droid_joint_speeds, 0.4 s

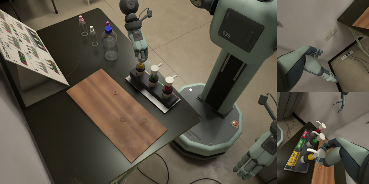R joints 164 57 9 125 22 -28 -93, 399 -233 156, 2 2 -100, 38 92 3, 23, tips 11 22 104, 19 57 105, 5 57 105, -8 36 47. L joints 151 55 43 119 60 1 -32, 486 281 216, 0 0 -100, -100 0 0, 81, tips 13 10 103, 18 -89 104, 3 -89 105, -11 -90 102. Torso joints 630. Base. Camera 845 208 827, -39 -40 -83, -73 69 1

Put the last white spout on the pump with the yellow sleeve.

[-0.04, 0.00, 0.00, 0.00, -0.02, 0.03, -0.02, 0.90, 0.000, 0.000, 0.000, 0.000, 0.000, 0.000, 0.000, 0.000, 0.000, 0.000, 0.000, 0.000, 0.00, 0.00, 0.00, 0.00, 0.00, 0.00, 0.00, 0.00, 0.000, 0.000, 0.000, 0.000, 0.000, 0.000, 0.000, 0.000, 0.000, 0.000, 0.000, 0.000, 0.000, 0.000, 0.000, 0.000]
